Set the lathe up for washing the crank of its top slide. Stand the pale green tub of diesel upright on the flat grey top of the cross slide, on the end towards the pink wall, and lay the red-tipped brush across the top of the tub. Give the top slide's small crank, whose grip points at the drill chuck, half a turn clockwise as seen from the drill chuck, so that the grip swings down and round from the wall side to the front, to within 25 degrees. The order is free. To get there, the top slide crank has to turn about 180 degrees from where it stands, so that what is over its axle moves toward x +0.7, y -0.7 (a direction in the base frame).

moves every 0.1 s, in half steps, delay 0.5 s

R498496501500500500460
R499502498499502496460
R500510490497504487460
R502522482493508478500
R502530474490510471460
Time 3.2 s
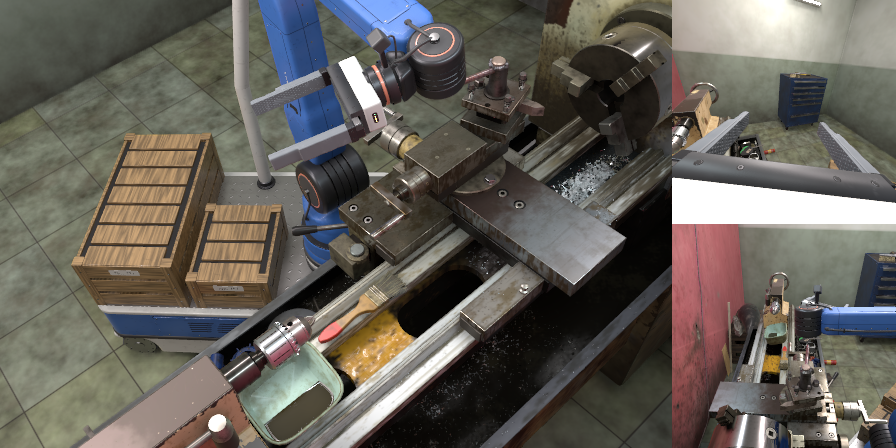C550 R454670437406517471471507596128

R503536468490512465460
R504540464491512461460
R507542463489514460488
R507542463489514458500
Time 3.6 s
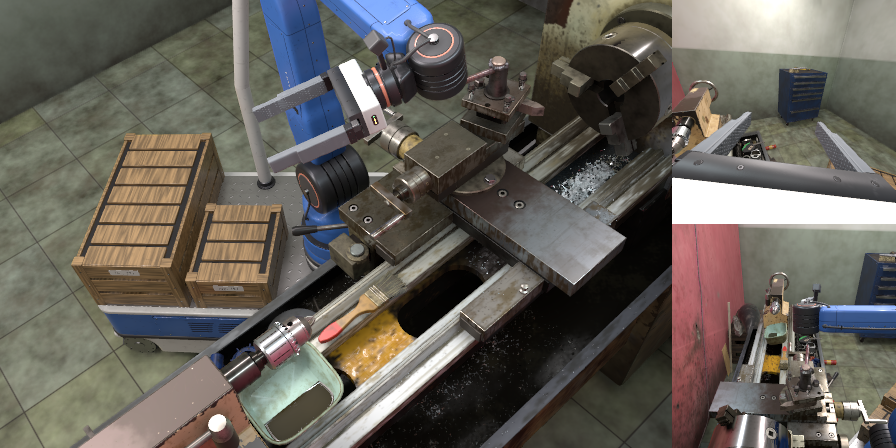C550 R455673435407525473475512596089

R507542461489512458500
R509540461487512458500
R509540461487514458500
R509538461489514460500
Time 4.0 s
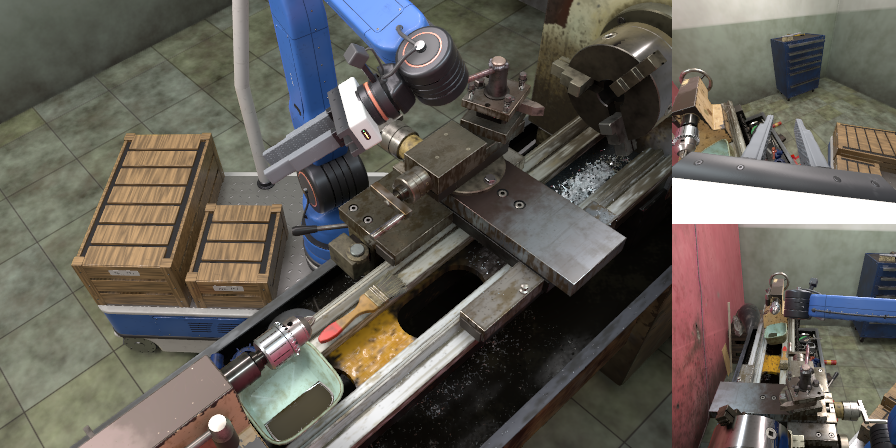C550 R456682427415548479490524597038

R511540460489514460500
R511538460487514458500
R511538460487512458500
R511538460489512458500
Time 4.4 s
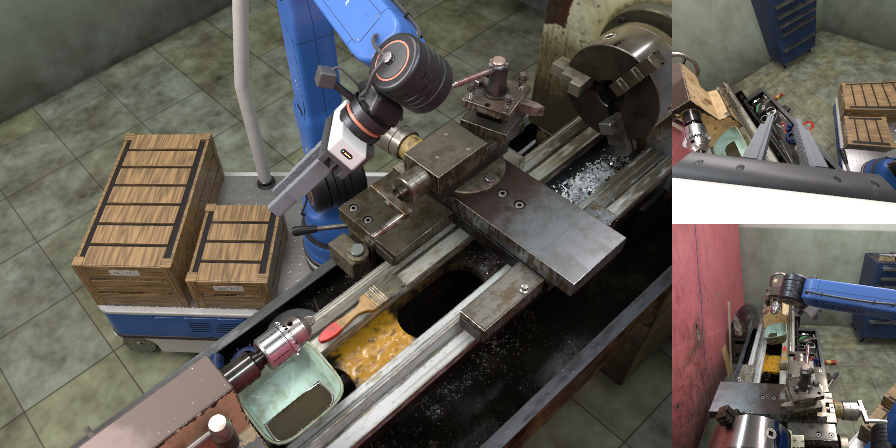C550 R458691418431570482509533594038

R512536458489514458500
R512534458487514460500
R512534458487514460500
R514534458487514458500
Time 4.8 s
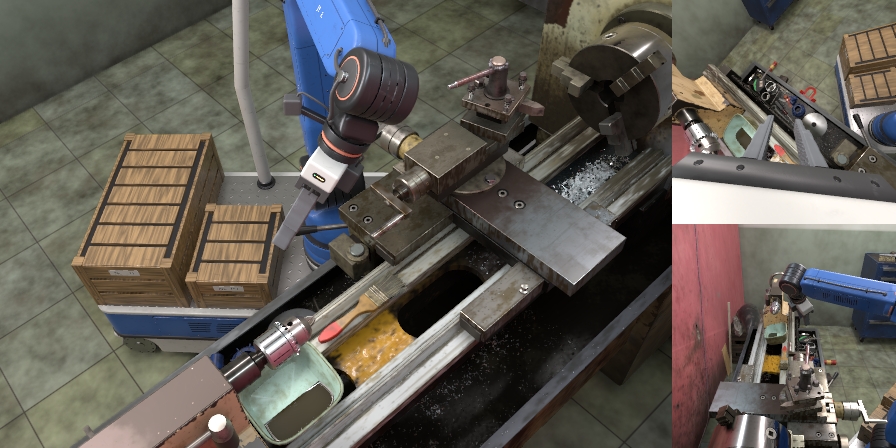C550 R461701408453587482529535589038

R512532456487512458500
R512530458487512460500
R514530458489514460500
R514530458489514460500
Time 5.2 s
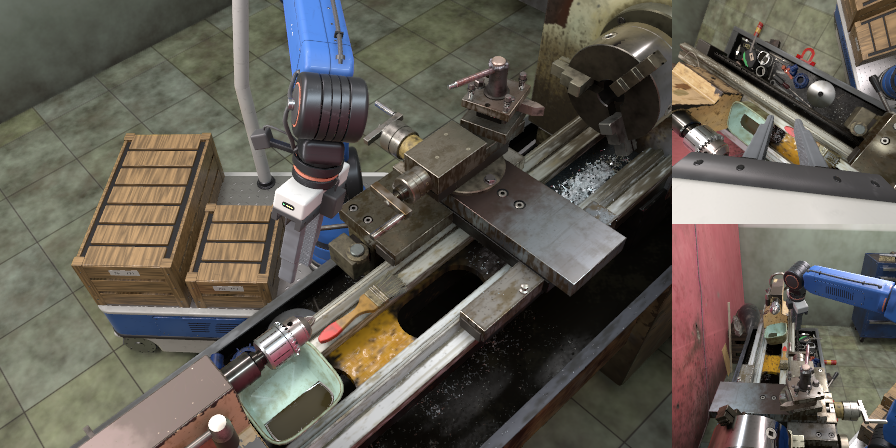C550 R464709399479595478548530582038

R509526461490512463500
R507520469491510469500
R505512477491508477500
R504508484493506484500
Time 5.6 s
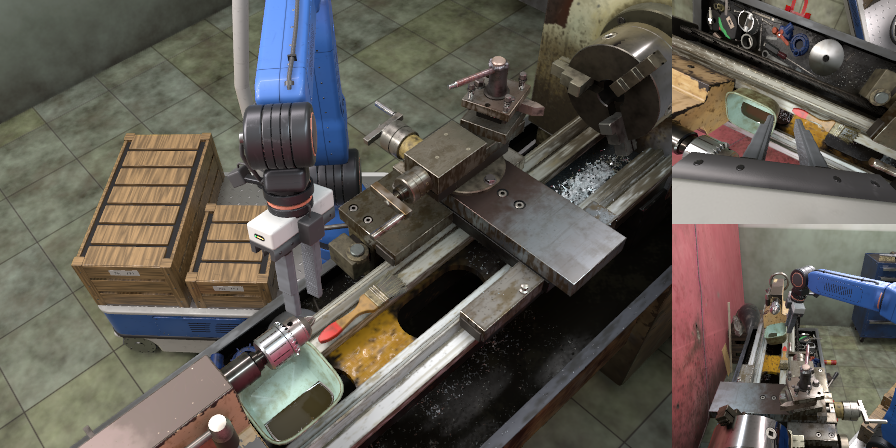C550 R467717389505595470564520575038

R502502492
R500498498499500496500
hold
hold
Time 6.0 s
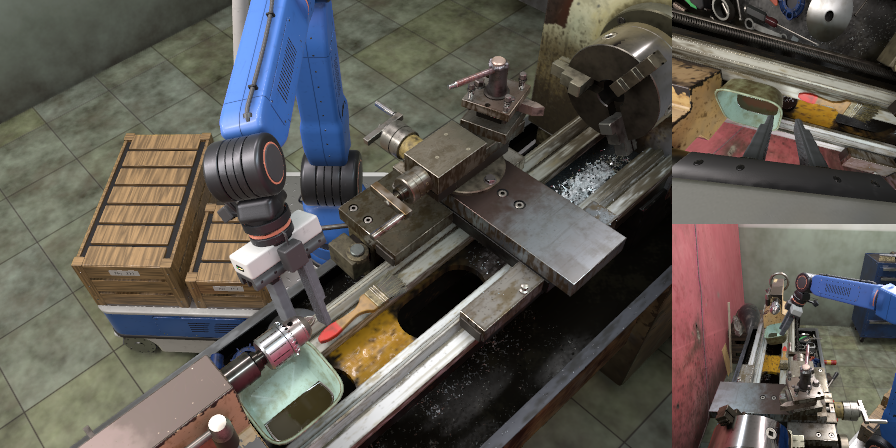C550 R469722381524590463572508568038

hold
hold
hold
R497494503
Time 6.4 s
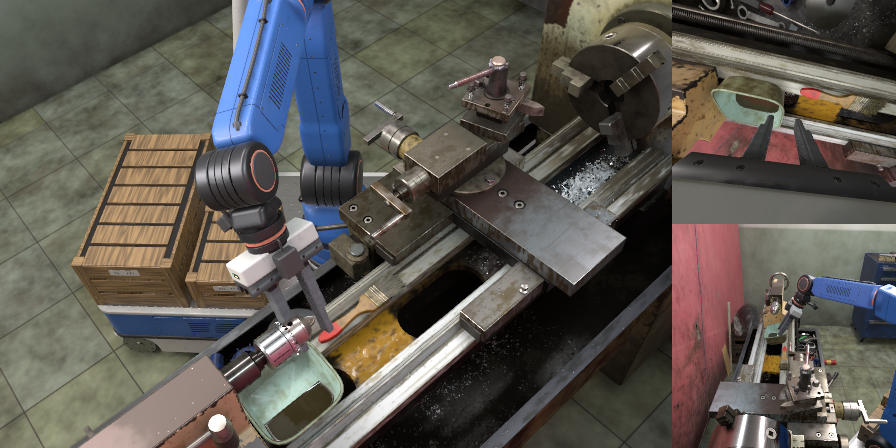C550 R470723380528588462573506568038

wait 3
R497512493500498500500
R498528483500496500500
R503538480
R508538483
R509532486
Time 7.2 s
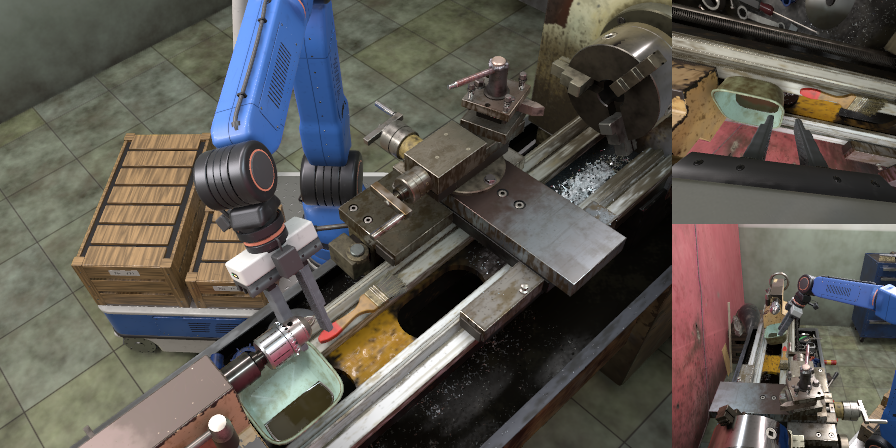C550 R469723380528588462573506568038

R507526489
R503514495
hold
hold
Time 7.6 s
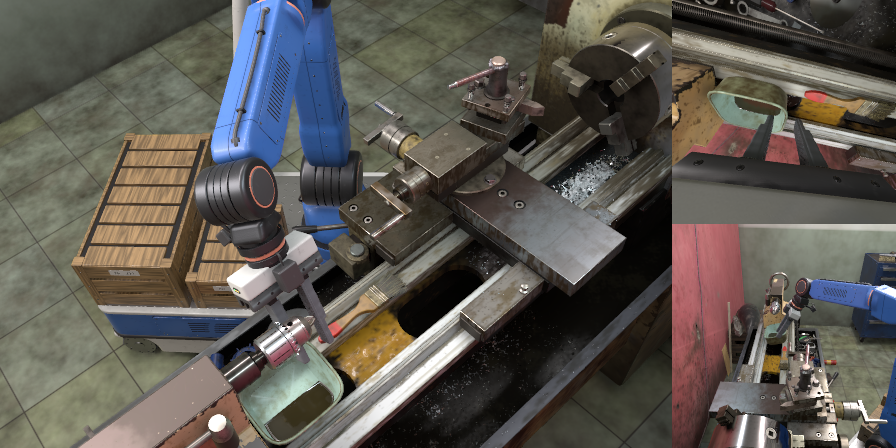C550 R470730376529588463572506569038

R500494502500500500462
hold
hold
hold
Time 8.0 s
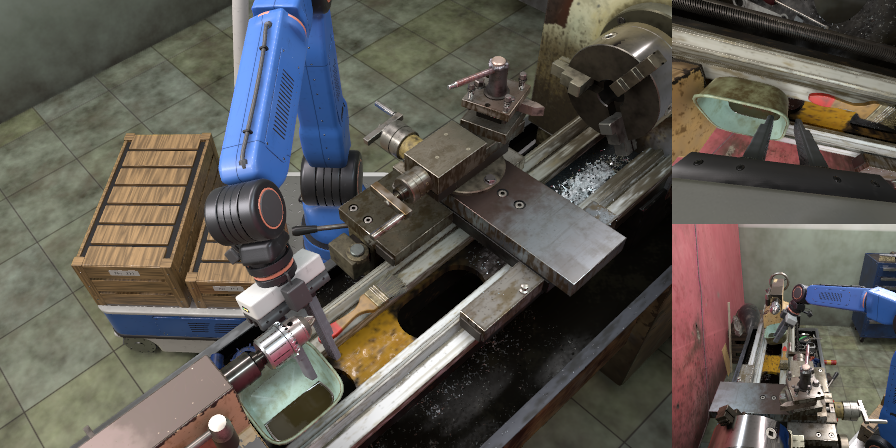C550 R472735374529588463572506569038

hold
hold
hold
hold
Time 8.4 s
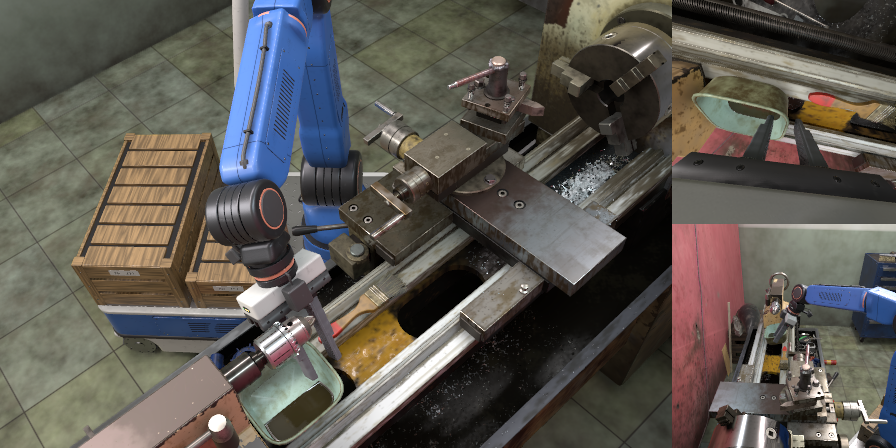C550 R472735374528588463572506569033

R501486506497498497500
R504474511495496495500
R514462520492494492500
R525458524490494491500
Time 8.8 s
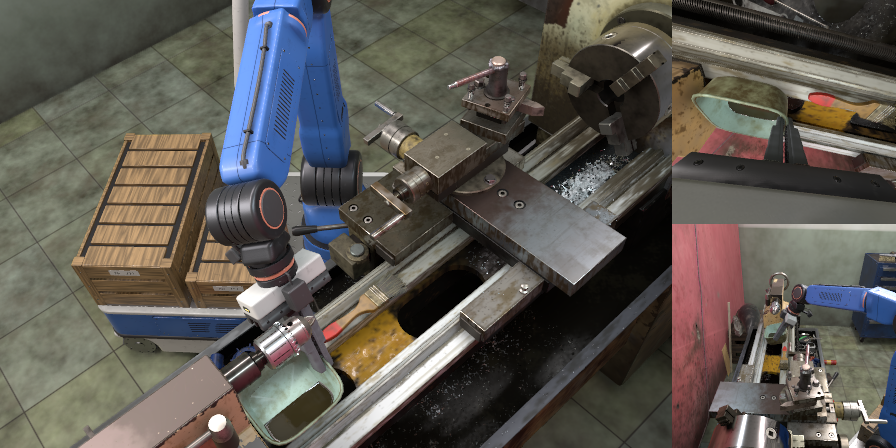C550 R472735374528588463572506569004

R539456528488494489500
R548462530487492487500
R549468528489492487500
R542472522490494489500
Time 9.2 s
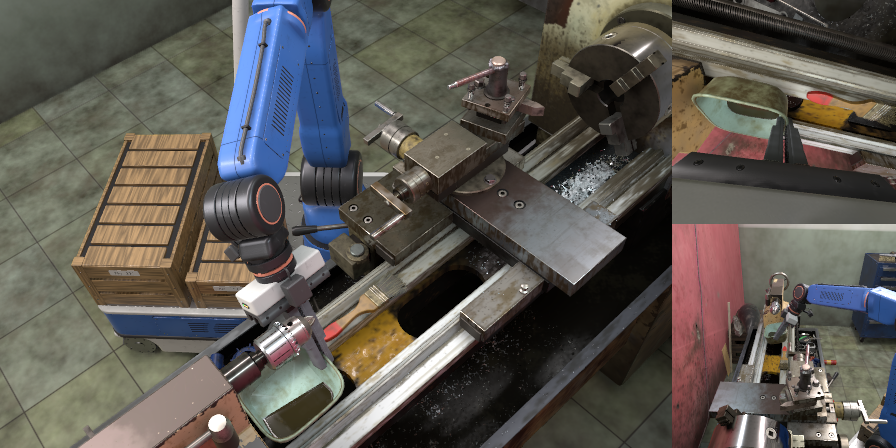C550 R473732375531587461571506570004

R529480517494496492500
R518484512495496495500
R509490506497498497500
R501494504
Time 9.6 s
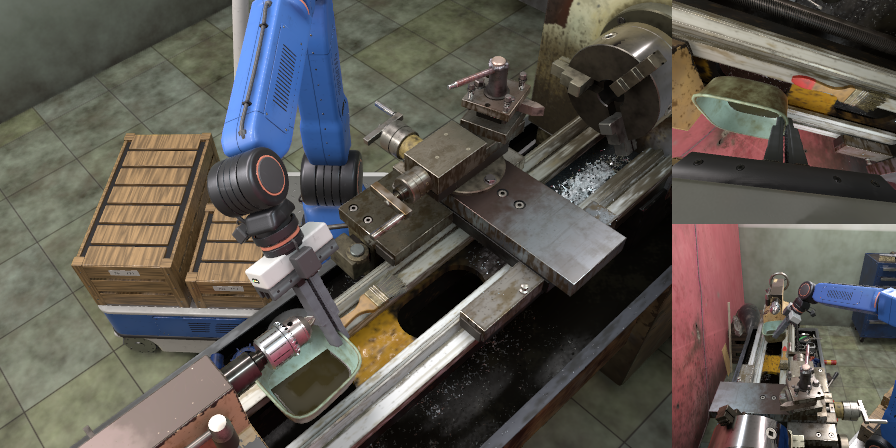C550 R482724381540580456568507573004

hold
hold
hold
hold
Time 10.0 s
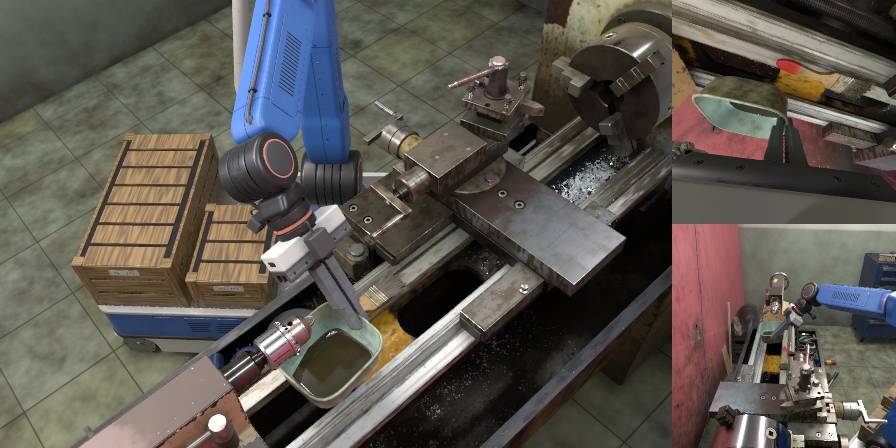C550 R488721384546576453566507575004

hold
hold
hold
R509490506500494500500
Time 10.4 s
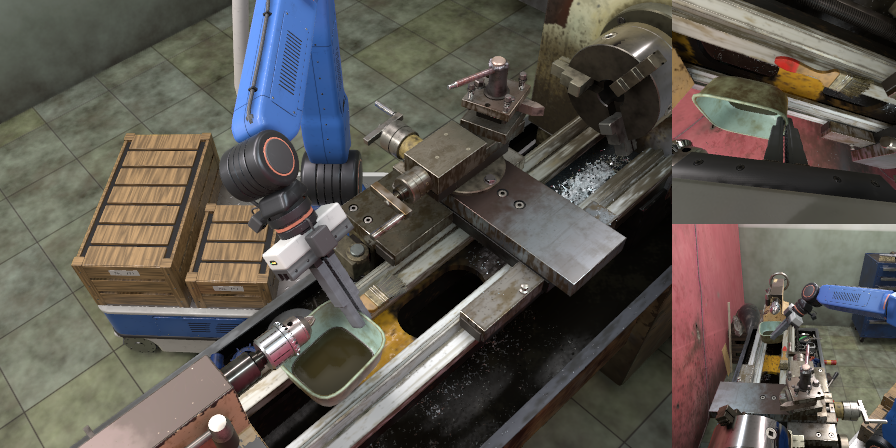C550 R488721384546576453566507575004

R522482513500488500500
R536476521500480500500
R549470528498472500500
R560466534499466498500
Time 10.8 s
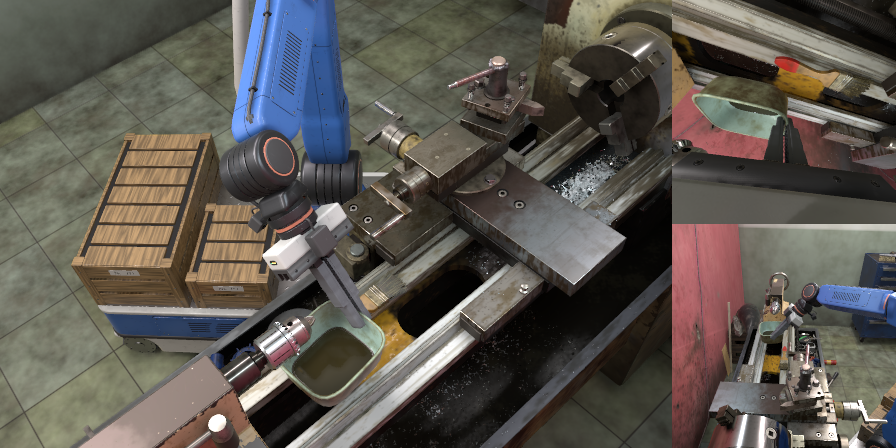C550 R488721384546576453566507575004

R563462537500464498500
R565462538500462500500
R567466540500462498500
R566470544500462498500
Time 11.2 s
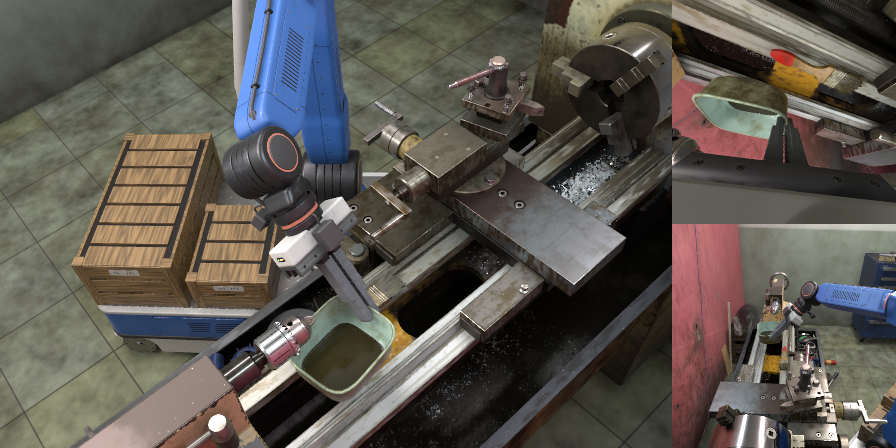C550 R494717387550576459557507582004

R563472546500462498500
R565476548500462498500
R563480548500462498500
R562482551500462498500
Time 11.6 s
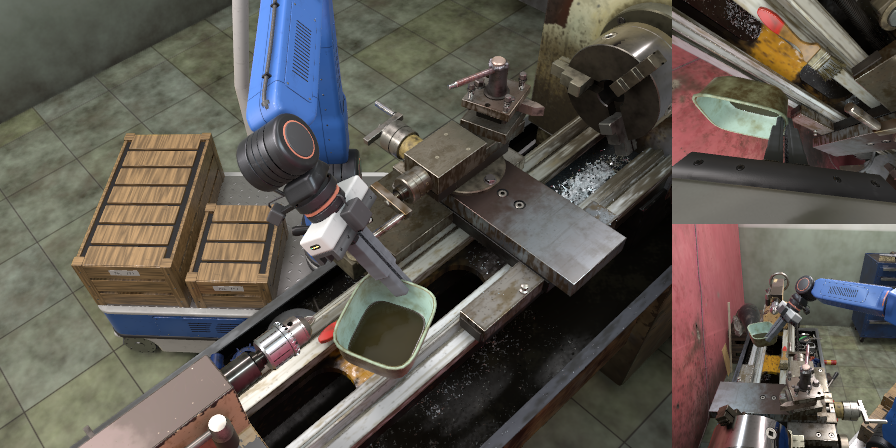C550 R508711395559576473533507594004

R561486553500462498500
R559490555500462498500
R559494557500462498500
R558496559500464498500
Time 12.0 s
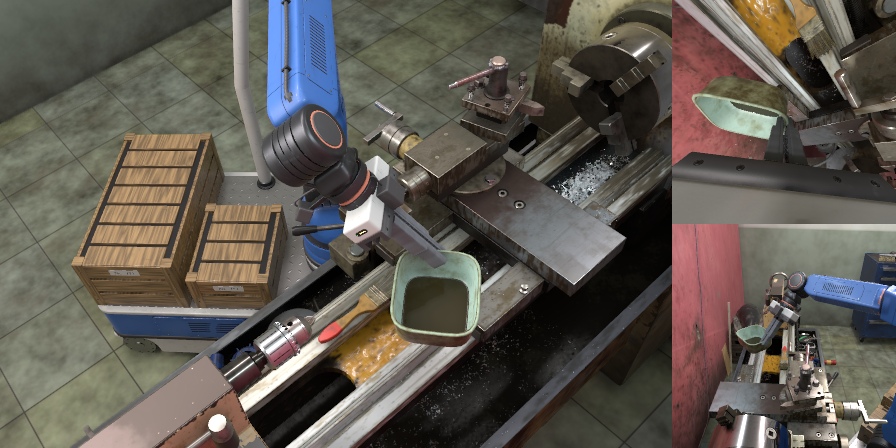C550 R522706405564576491506507600004

R556496558500464498500
R556496558500462498500
R556500558500462500500
R554504558500464500500
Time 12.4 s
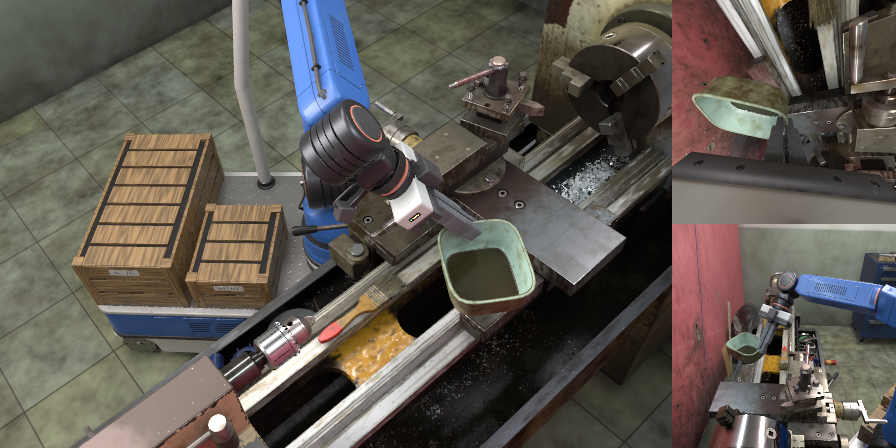C550 R536704416564576509478507597004

R550510557500466498500
R539522544500474498500
R524532528500482498500
R509530512
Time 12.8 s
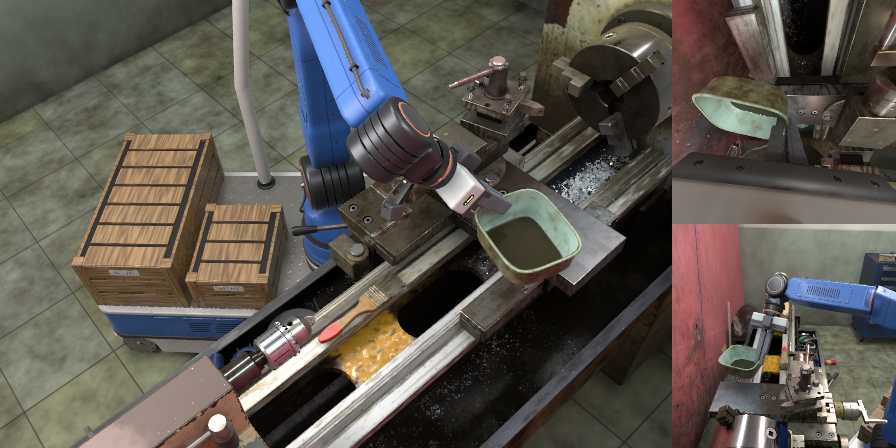C550 R549705429559576527452507587004

R501524504500498500528
R498512501500500500500
hold
hold
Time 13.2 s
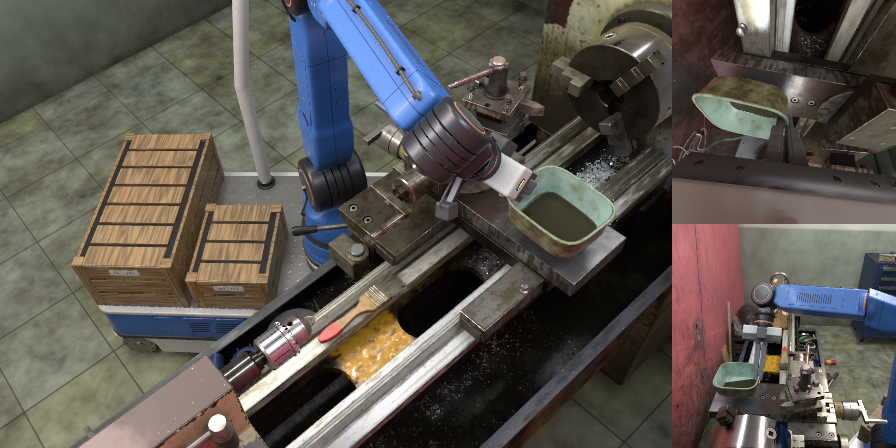C550 R559709439552576539434507575004

R499496504
hold
hold
hold
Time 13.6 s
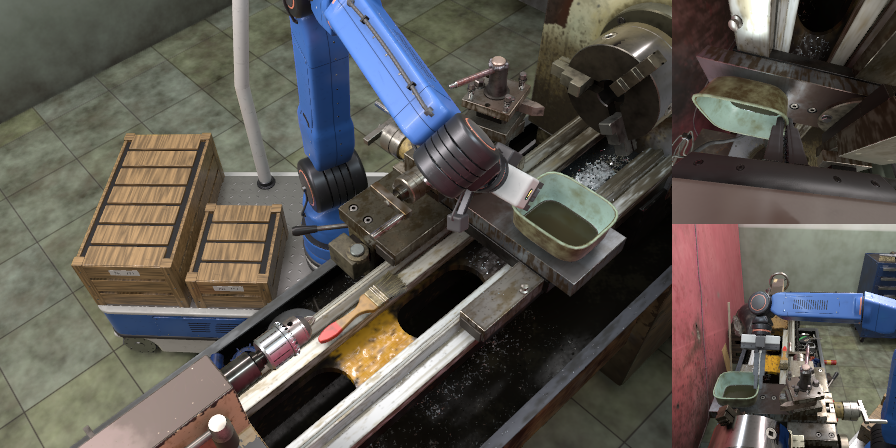C550 R559714439551575541432507573006

R489474493496502501500
R481450485491502502506
R468432478486502505500
R453432471484504509500
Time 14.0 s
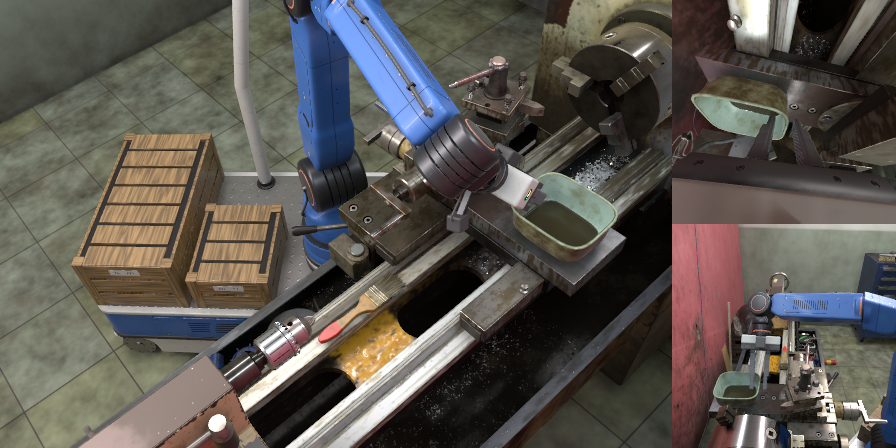C550 R560714440551576541432507573032

R431448461477508509500
R410468456471508512500
R395482455466510513500
R391492458466510515500
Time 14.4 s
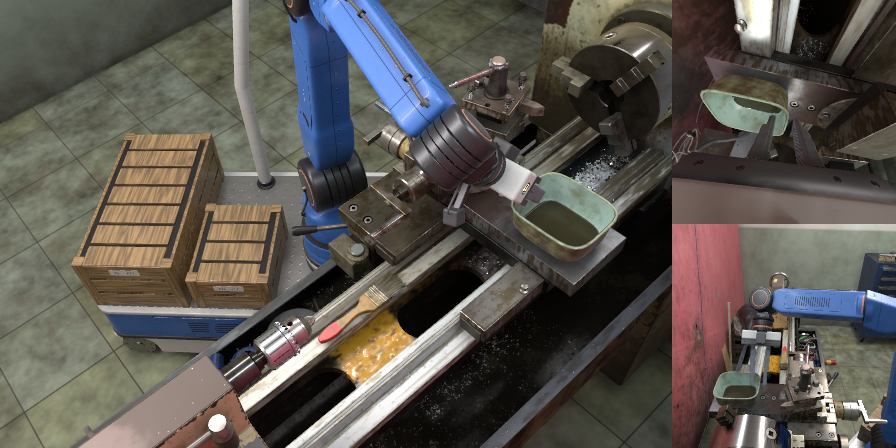C550 R557708437551578537433509573032

R388498468465510517500
R386502478463510516500
R385508492463510516500
R387516502465510517500
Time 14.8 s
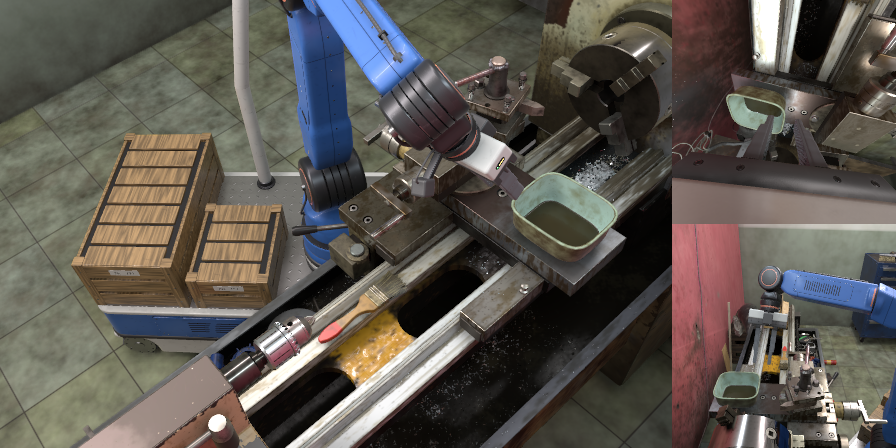C550 R541698428546587519436517574038

R400528507468508515500
R417540505471508512500
R456550496482506508500
R492556490492502506500
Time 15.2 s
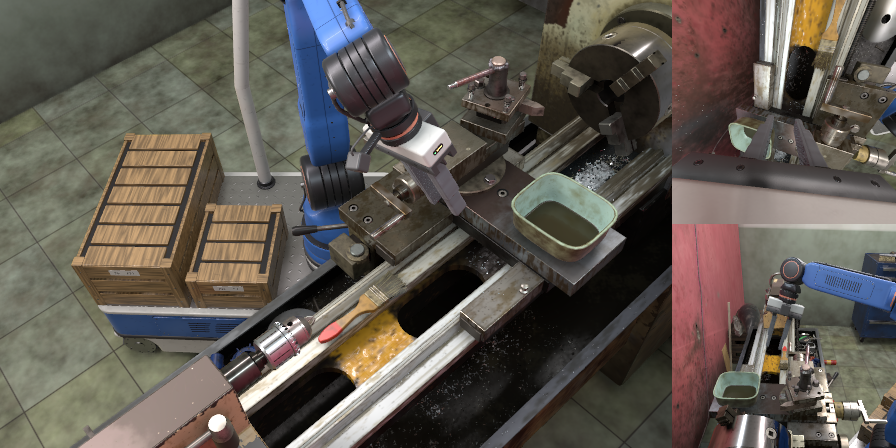C550 R517699422537592493439530573038

R509552486
R508536492
R505516497
hold
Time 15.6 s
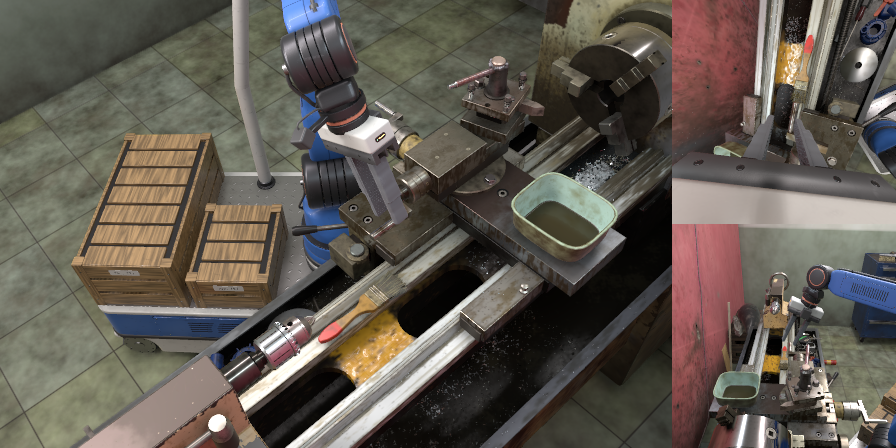C550 R498706422529591471441541569038

hold
hold
R497500505498502500500
R498504508498502500462
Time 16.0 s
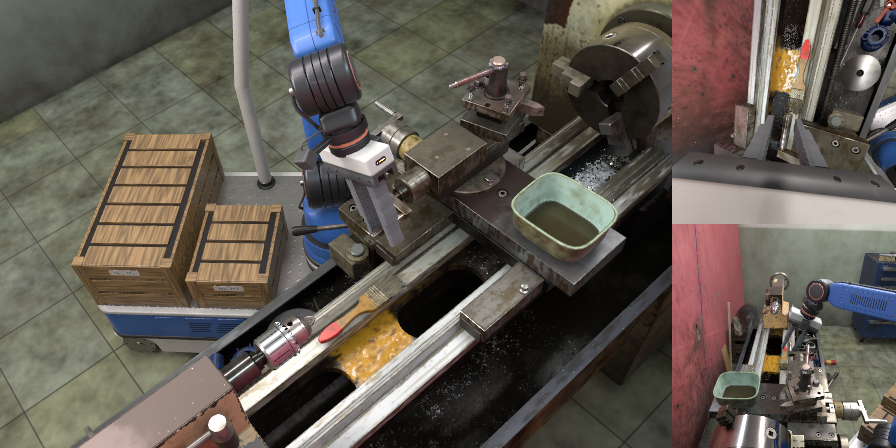C550 R500716419527592470440540569038

hold
hold
hold
hold
hold
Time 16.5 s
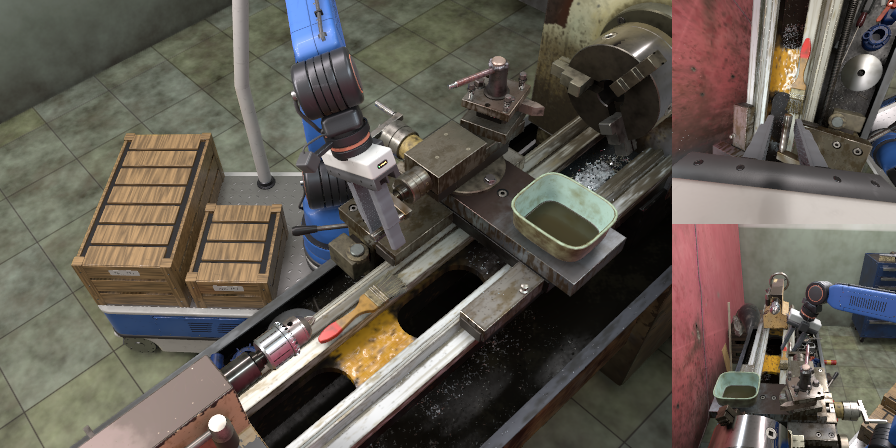C550 R500716420526591469440541569038

R498498501
R497506503502500500500
R495516505504500501500
R491528510505500503500
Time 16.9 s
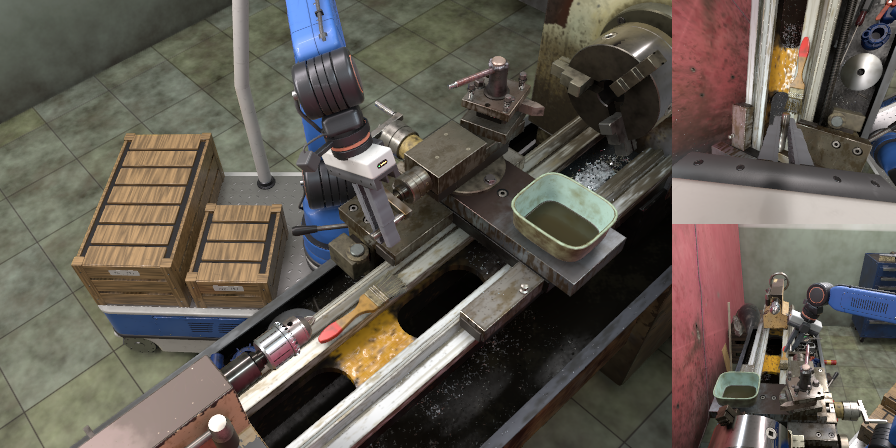C550 R500717420526591469440541569013

R486530515505500503500
R480528522503500503500
R477522528503500503500
R472514531503500503500
R469504534503500503500
R469492536503500503500
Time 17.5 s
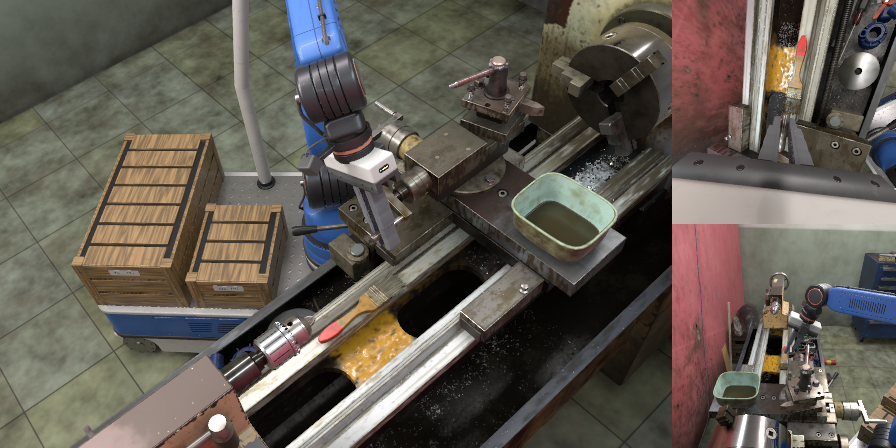C550 R499720421524593472440537571014

R467480535503500503500
R469472534503500503500
R472464531501500502500
R476460525501500502500
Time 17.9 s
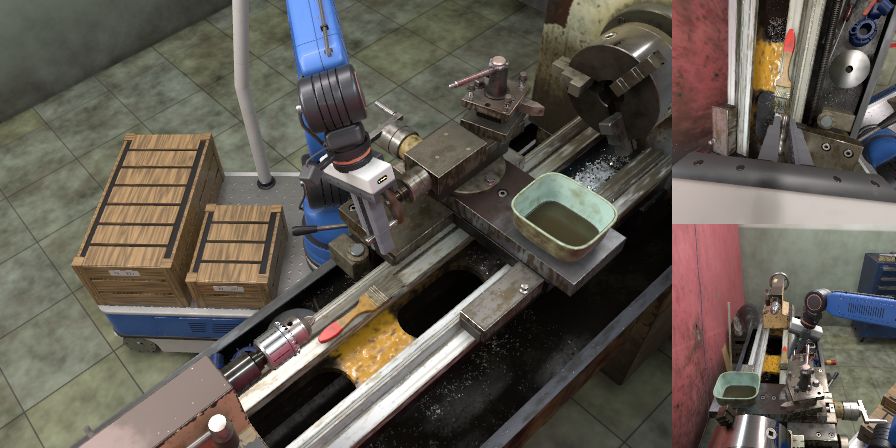C550 R496726425521595476438532572014

R479454520501500502500
R484454515501500502500
R488454509501500502500
R493460504
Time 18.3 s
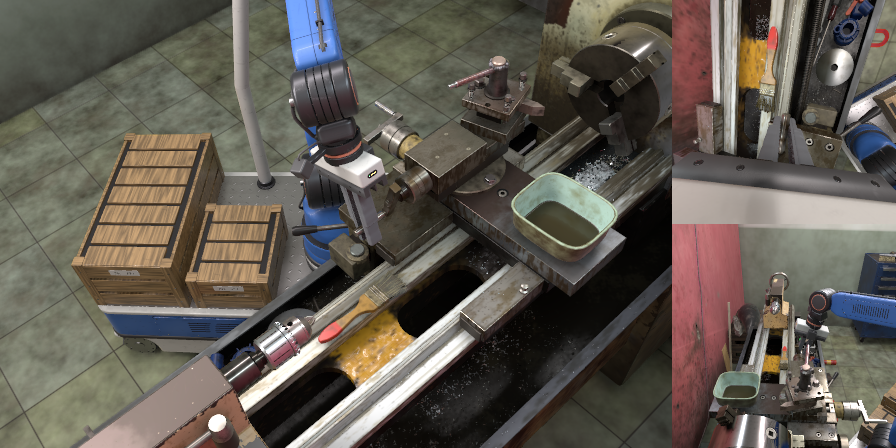C550 R491725431517596480437526573014

R494464501498500500522
R496472501
hold
hold
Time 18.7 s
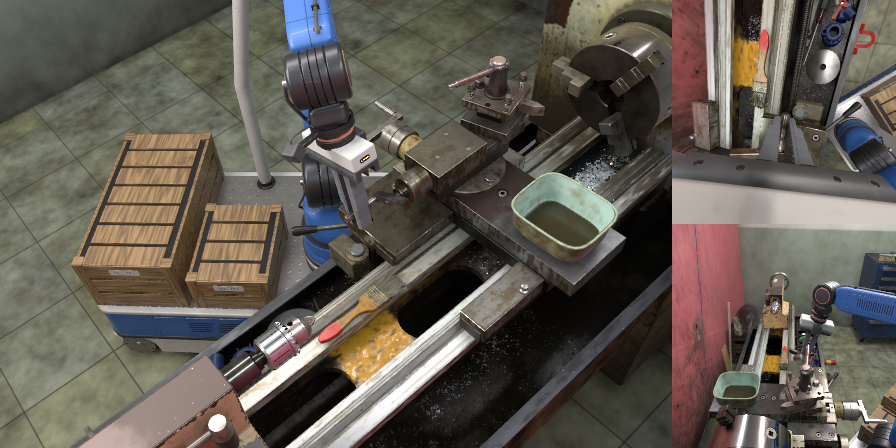C550 R488719435514598484437522574014

hold
hold
hold
hold
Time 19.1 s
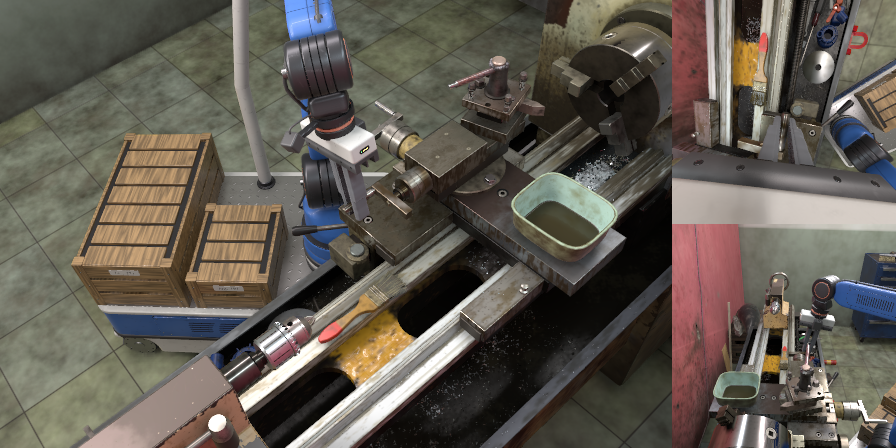C550 R487715435513598485436520575035

R500498502
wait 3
R484496490501500504500
R467496476500500508500
R448496459499502512500
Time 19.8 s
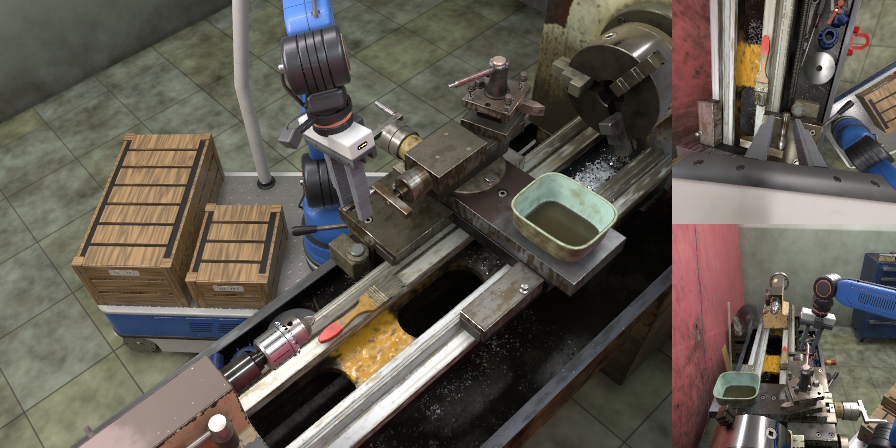C550 R487714435514598484437521574036

R442500448498502516493
R466520435497502522500
R498538430496502526500
R522548431496502526500
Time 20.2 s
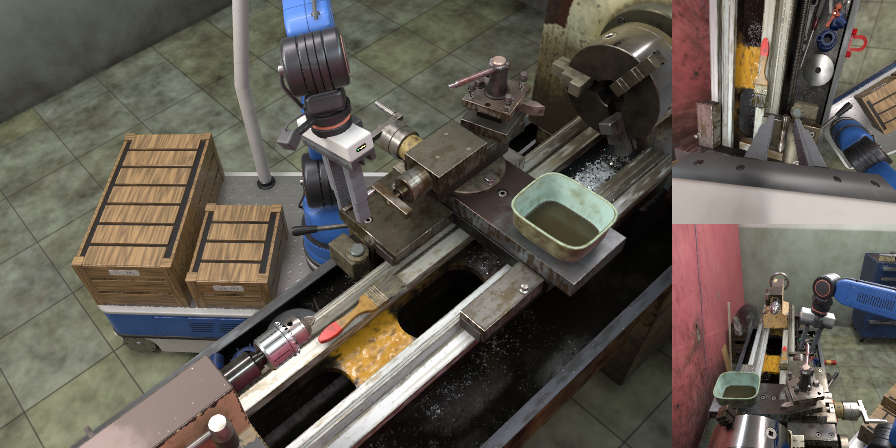C550 R484714432511598484436519574036

R531550435496502524500
R531544446497502520500
R527536455496502516500
R518524467497500512500
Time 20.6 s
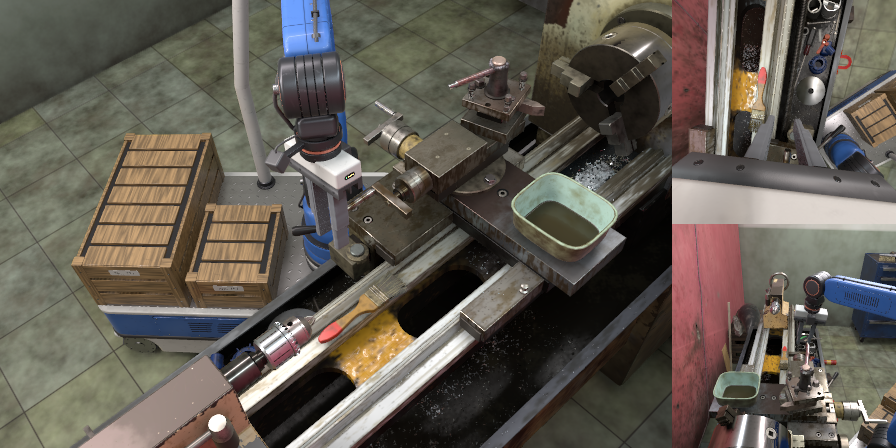C550 R477719419496598483435510575028

R511514480498500508500
R504506491
hold
hold
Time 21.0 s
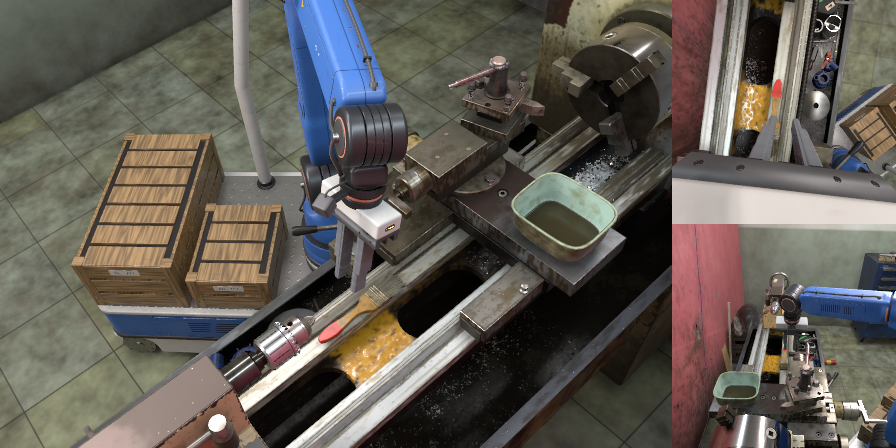C550 R484729406480596481435502576029

hold
hold
R494512499
R491528496
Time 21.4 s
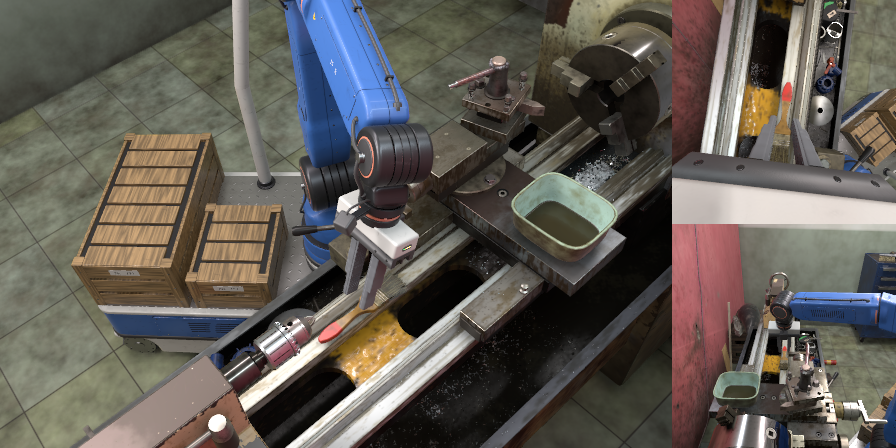C550 R486732403477595481435500576029

R489534495498500501500
R489530495
R491524496
R493518496
R496510499
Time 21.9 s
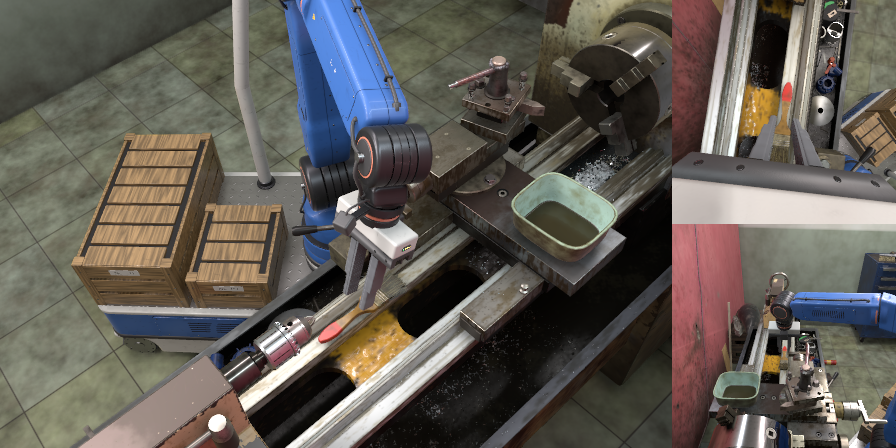C550 R485734402477595481435500576029

hold
R500498502500498500472
hold
hold
